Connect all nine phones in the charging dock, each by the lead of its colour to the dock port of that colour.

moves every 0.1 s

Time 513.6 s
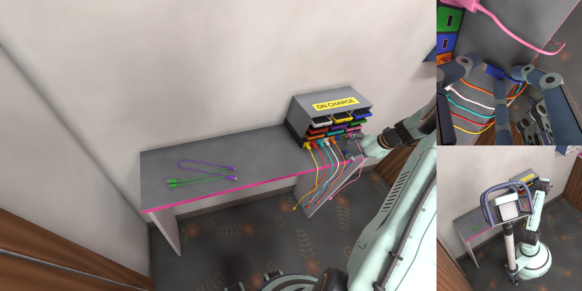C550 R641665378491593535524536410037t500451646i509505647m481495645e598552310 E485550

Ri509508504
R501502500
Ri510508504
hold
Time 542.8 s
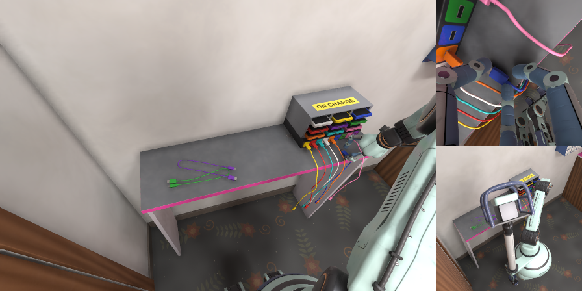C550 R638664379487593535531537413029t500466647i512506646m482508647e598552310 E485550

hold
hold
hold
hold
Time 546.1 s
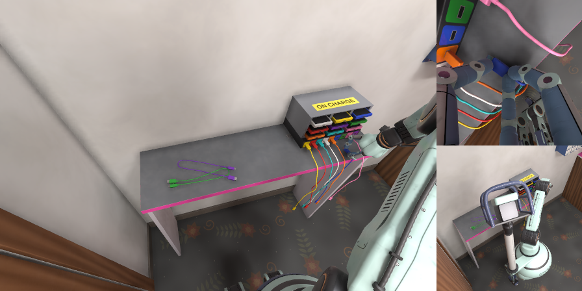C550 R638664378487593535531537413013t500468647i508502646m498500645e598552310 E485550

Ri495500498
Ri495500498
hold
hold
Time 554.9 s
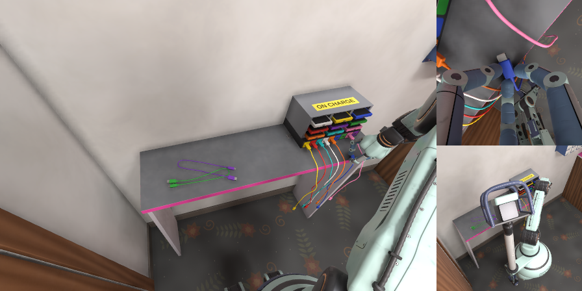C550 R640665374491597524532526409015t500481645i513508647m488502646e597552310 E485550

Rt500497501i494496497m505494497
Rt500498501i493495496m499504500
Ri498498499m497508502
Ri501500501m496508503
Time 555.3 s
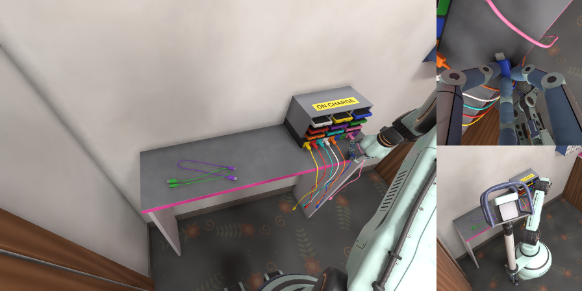C550 R640665374491597524532526409012t500479646i509506645m490501644e597552310 E485550

Rt500501501i504501502
Rt500502501i505502502m495512503
Ri505502502m492516504
Ri501501500m490518504
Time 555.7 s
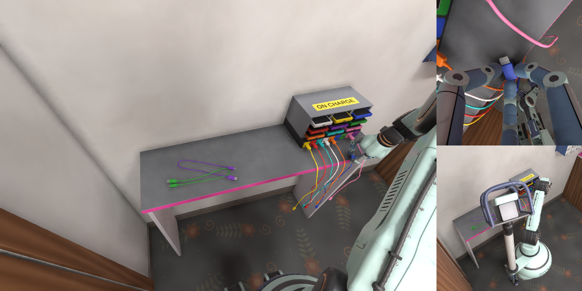C550 R640664374491597524532526409020t500481647i515508648m486511647e597552310 E485550

Rt500499500i498499499m490515505
Rt500498499i494497497m496503502
Rt500497499i492495496m503493499
R499501501i491494495m506489497
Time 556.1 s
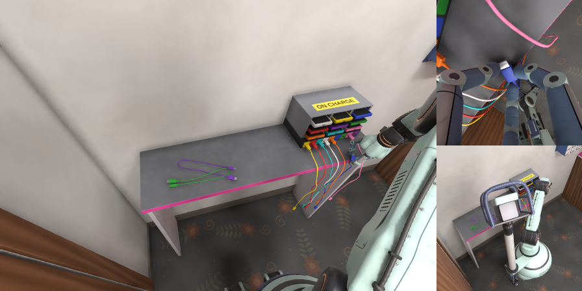C550 R640665374491597524532526409025t500477646i512507646m481515649e597552310 E485550

R499500503i491493495
R499500505
R499500506
R499500506t500504500i501502501m505496498
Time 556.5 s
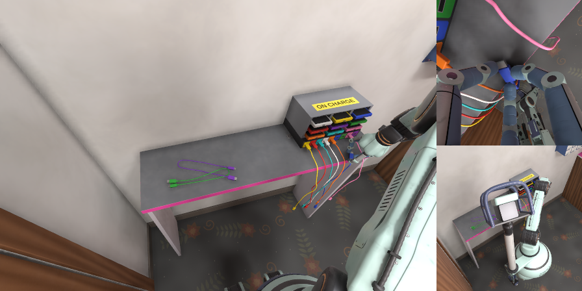C550 R640665376491597524533526409023t500475647i510505645m482512648e597553311 E485550

R499501507t500508500i502504502m507494497
R499501509t500510500i503505503m508492497
R500501510t500510498
R500502511i501500501
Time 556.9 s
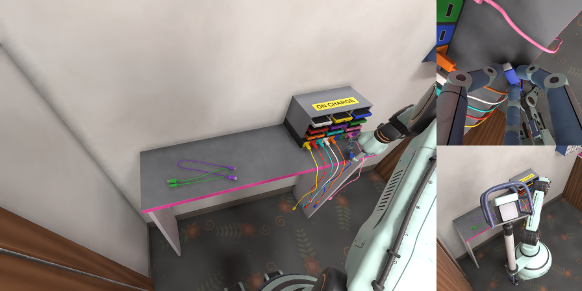C550 R639664378491597523533525409024t500484647i513512648m482520649e596554313 E485550

R499503512t500502497i500495499
R499504512
R499504512t500492501i498494498
Rt500486503i495493496
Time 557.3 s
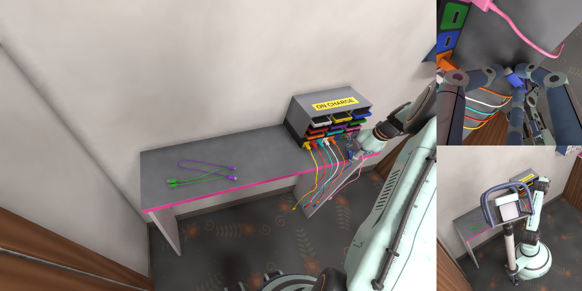C550 R639664381491597522533524409029t500481646i514508648m483527649e596555314 E485550

Rt500483504i493492495
Rt500495502i493493495
Rt500505499i496498498
Rt500509498i501503501
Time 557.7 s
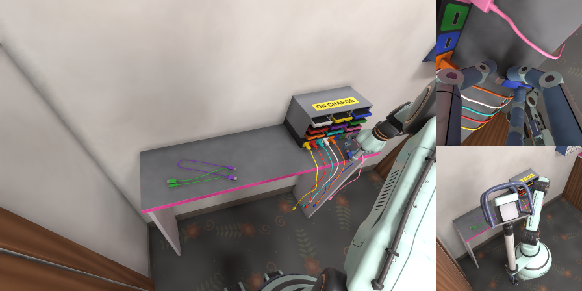C550 R639664381491597522533524409027t500475648i507501643m484528649e596556314 E485550

Ri504505503
hold
R500501501500500500500i503503502
hold
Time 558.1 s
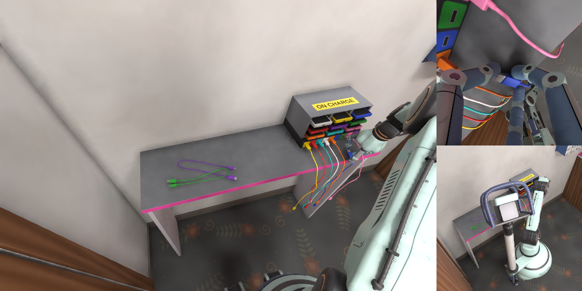C550 R639664380491597521534523409027t500478647i511506646m484525649e596556314 E485550

Rt500501500
hold
hold
R499501508503501500500
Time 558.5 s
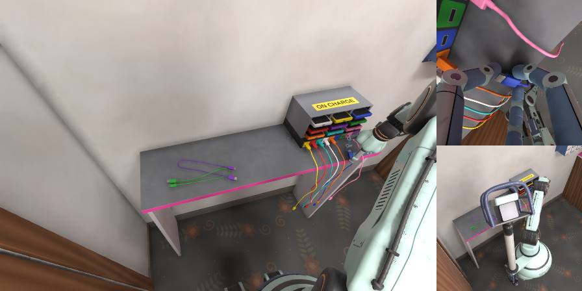C550 R639664380491597521534523409027t500479647i512507646m484525649e596556314 E485550

R499501510504502500500
R499502511504502500500
R498503512
R498503511
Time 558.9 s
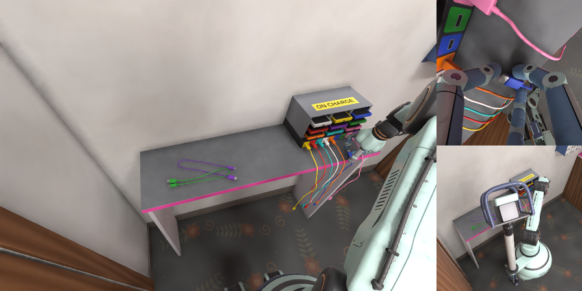C550 R639664382491597523533525409031t500479647i512507646m483532649e596556314 E485550

hold
hold
hold
R499500505508501502500
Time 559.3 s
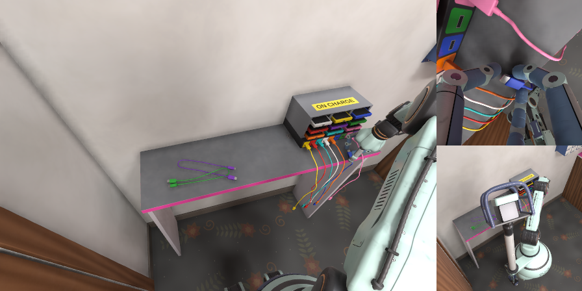C550 R639664382491597524533526409031t500479647i512507646m484533649e596556314 E485550

R500497502514501504500
R500497501516501505500
R500498500517501505500
R501499500517501505500
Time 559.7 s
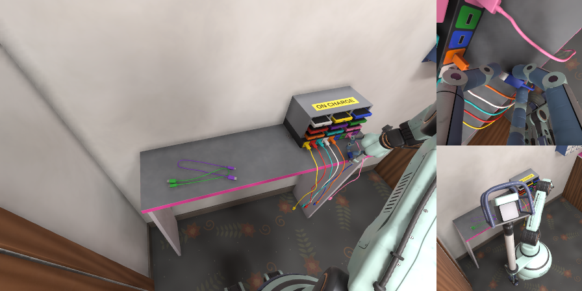C550 R639663380484588544530547417030t500479647i512507646m484532649e599552309 E485550

R501500500515501505500
R501501500511501504500
R501502501508501502500
R500501503505501501500
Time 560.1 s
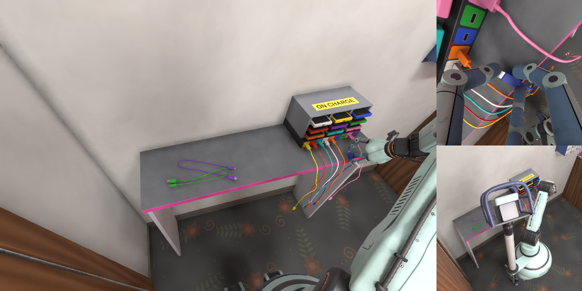C550 R640663378481582554528558423028t500479647i512507646m484527649e602552306 E485550

R499501505503501501500
hold
hold
R499500504508501503500
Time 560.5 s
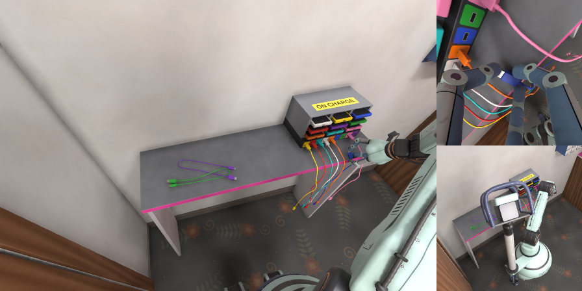C550 R640663378480581556527559424028t500479647i512507646m485528649e603552306 E485550

R500500501514501505500
R502501500514501504500
R501503500510501503500
R501505500506501502500
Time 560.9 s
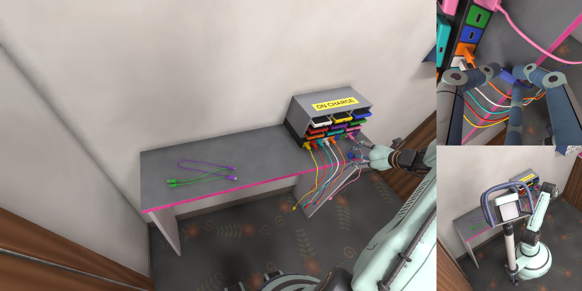C550 R640663376476570567524571434025t500479647i512507646m485523649e607554304 E485550

R501505500
R501503499
R501501498
R502496497
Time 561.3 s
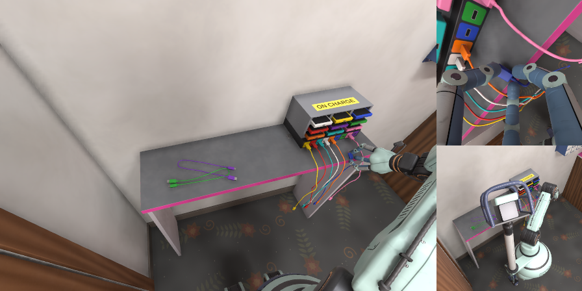C550 R641664374476569568523572435020t500479647i512506646m487514648e608555302 E485550

R502492497
R501491497
R500491497
R500494498
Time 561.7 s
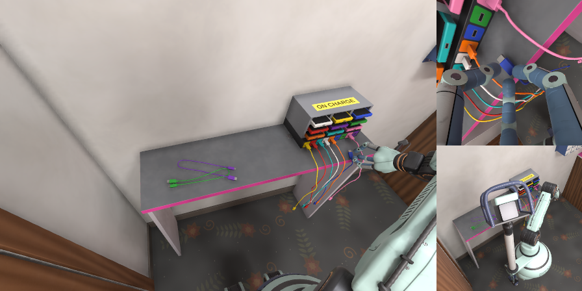C550 R641661373476569569523573435015t500479647i512507646m490505646e608553301 E485550

hold
hold
hold
hold
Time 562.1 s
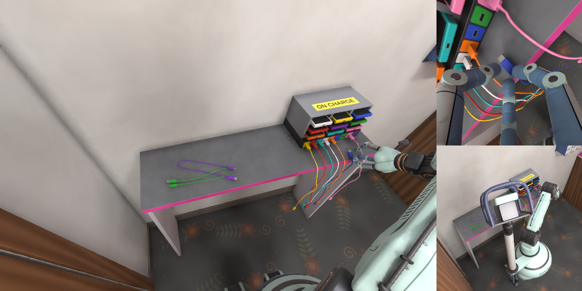C550 R641660373476569569523573435014t500479647i512507646m490505646e608552301 E485550

hold
hold
hold
hold
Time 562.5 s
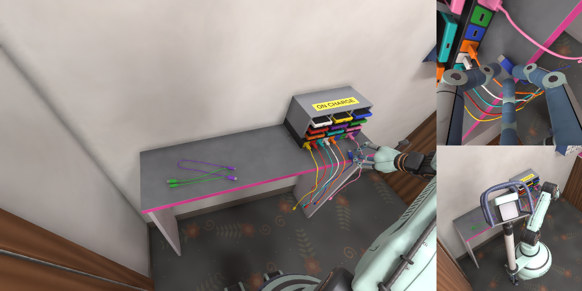C550 R641660373476569569523573435014t500479647i512507646m490505646e608552301 E485550

hold
Ri506504500m492505501
hold
hold
hold
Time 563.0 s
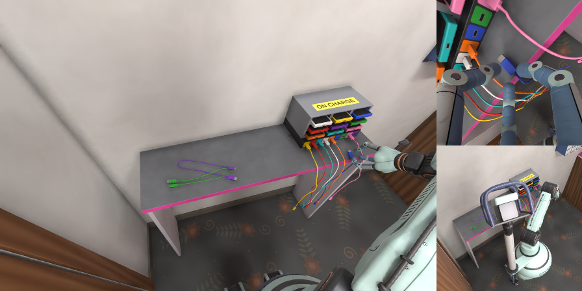C550 R641660373476569569523573435025t500479647i517510646m482510647e608552301 E485550

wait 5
Rt500505500i497498500m503499500
hold
Rt500504500
hold
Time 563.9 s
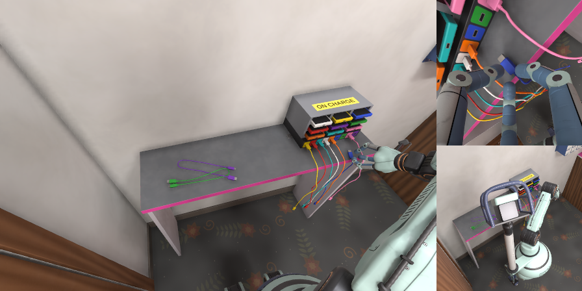C550 R641660373476569569523573435018t500484647i515509646m485509647e608552301 E485550

hold
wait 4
R499500500494503499500
R498500500487506498500
R497499501485507497500
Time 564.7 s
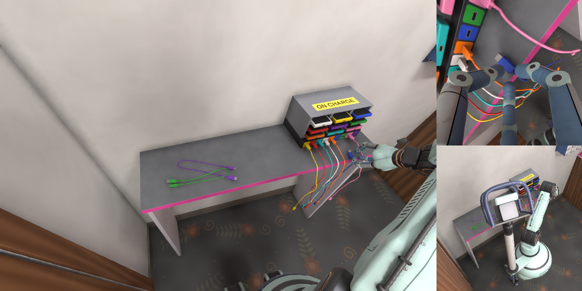C550 R641661372481577561520564426018t500484647i515509646m485509647e605550301 E485550

R498499501485507497500
R498499501485507497500
R498499501485507497500
R498500501486507497500
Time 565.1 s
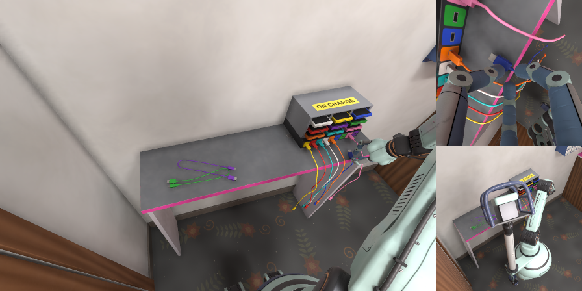C550 R640661372490589544514545412018t500484647i515509646m485509647e598546304 E485550

R498500501486506497500
R498500501486506497500
R498500501487506497500
R499500501492504498500
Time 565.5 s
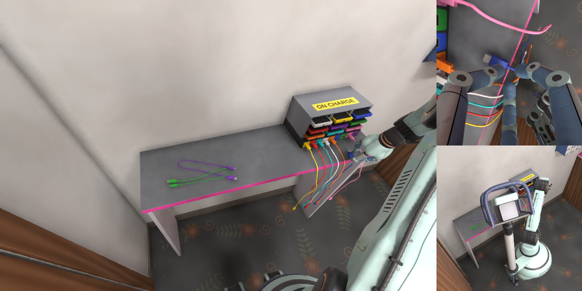C550 R640661372498596527507527404018t500484647i515509646m485509647e594546308 E485550

R500500500497502499500
R500500499
hold
hold
R499503501
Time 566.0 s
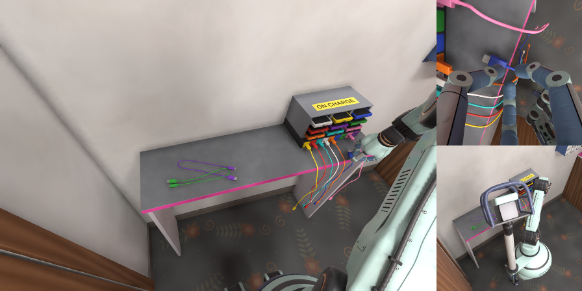C550 R640661372498597526506526404018t500484647i515509646m485509647e593547308 E485550

R499506502
R499506503
R500505503
R500503502
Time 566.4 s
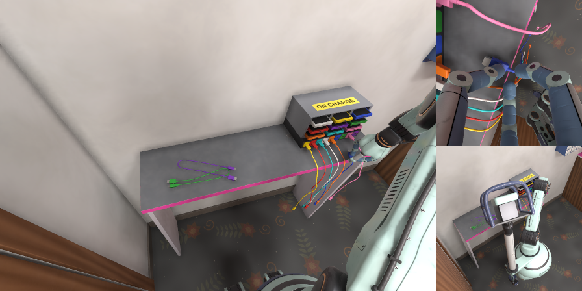C550 R639663373498597526506526404018t500484647i515509646m485509647e594548309 E485550

hold
R500501501
R500501502
R500501502
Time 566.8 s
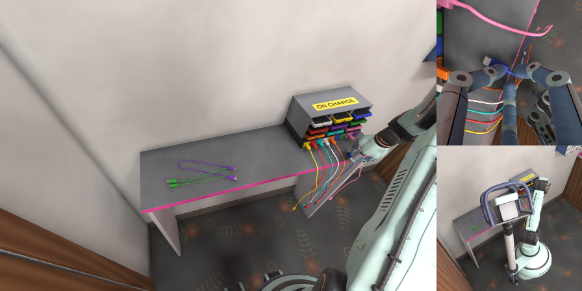C550 R639664374498597526506526404018t500484647i515509646m485509647e594549310 E485550

R500501501
R499502501
hold
R500501501
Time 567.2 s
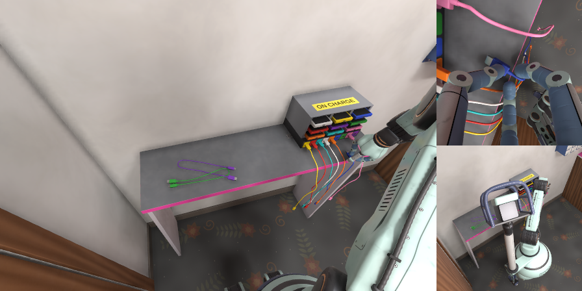C550 R639664374498597526506526404018t500484647i515509646m485509647e594549310 E485550

hold
hold
hold
hold
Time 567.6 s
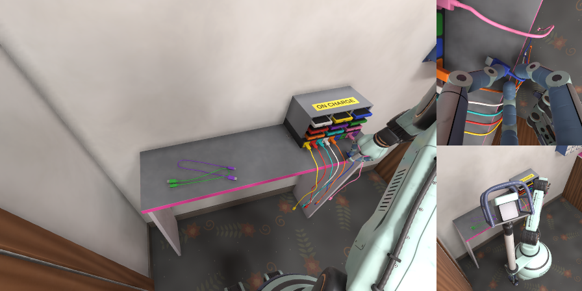C550 R639664375498597526506526404018t500484647i515509646m485509647e594549310 E485550

Rt500501500
hold
hold
hold
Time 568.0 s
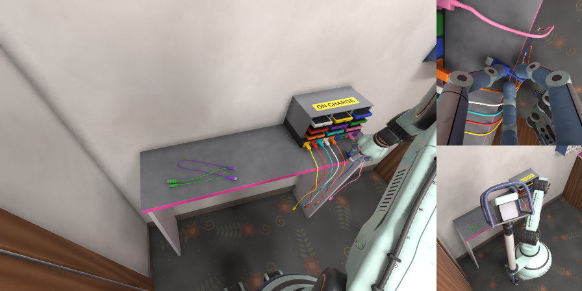C550 R639664375498597526506526404017t500485647i515509646m485509647e594549310 E485550

R500501500
R500502500
R500502498501500500500
R500502497503499500500t500499500
R500502496504499501500
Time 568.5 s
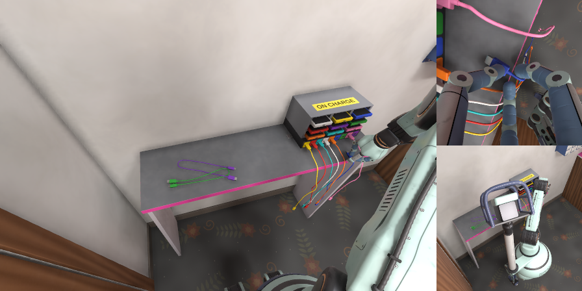C550 R639664374498596528507528404018t500484647i515509646m485509647e594549309 E485550

R501503496505499501500
R501503496508499501500t500502499
R501503497509499501500t500504499
R501502498506499500500t500505499
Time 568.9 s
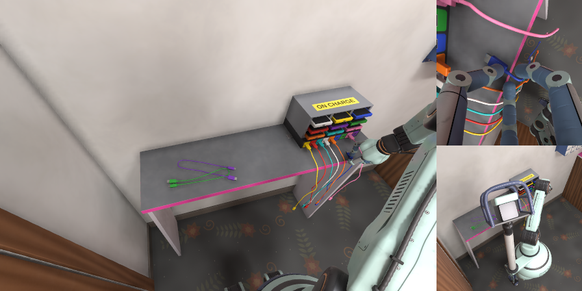C550 R639665373496592539508539408018t500484647i515509646m485509647e596547307 E485550

Rt500505499
Rt500505499
Rt500503499
Rt500501499
Rt500498499
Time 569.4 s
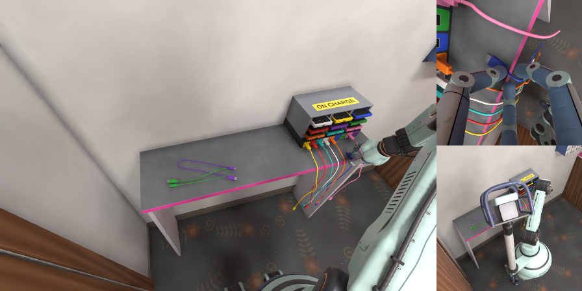C550 R640665373496591541509541409016t500487646i515509646m485509647e596547307 E485550

Rt500495500
Rt500494501
R499500501498500500500t500493502
R499499503495500500500t500498502
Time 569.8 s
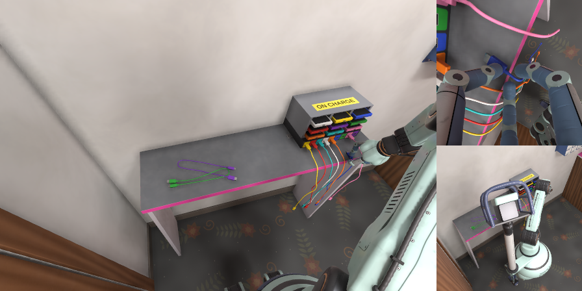C550 R639665373496592538509539408020t500480647i515509646m485509647e596547307 E485550

R500498505491500499500t500502501
R500498506487500499500t500504499
R500498508485500499500t500506498
R499499509485500499500t500507498
